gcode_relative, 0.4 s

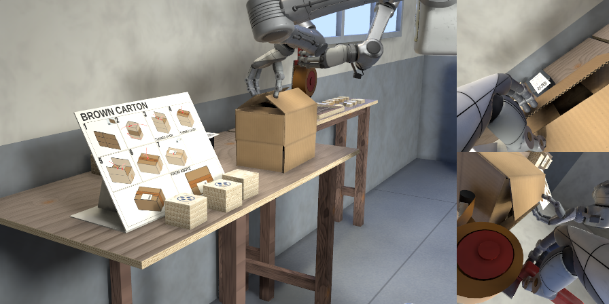R 518 -312 326, 98 -19 -1, 19 98 -10, 16, tips 16 33 134, 25 66 135, 6 65 135, -12 63 132. L 574 -54 242, 2 0 -100, -98 18 -2, 52, tips 13 -16 134, 24 -85 136, 6 -84 135, -11 -84 132. Base. Camera 52 1675 485, 34 -91 -24, -94 -35 0

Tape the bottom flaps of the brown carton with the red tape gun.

T1 G91 G1 X0.0 Y0.0 Z0.0 A0.0 B0.0 C0.0 S1.3
T1 M100 (thumb) 0.0 0.9 -0.8
T2 G91 G1 X0.0 Y0.8 Z-17.3 A0.0 B0.0 C0.0 S39.9
T2 M100 (thumb) 0.8 -7.6 -0.7
T2 M100 (index) -0.1 4.6 -1.2
T2 M100 (middle) 0.0 4.1 -1.1
T2 M100 (ring) 0.0 3.1 0.0
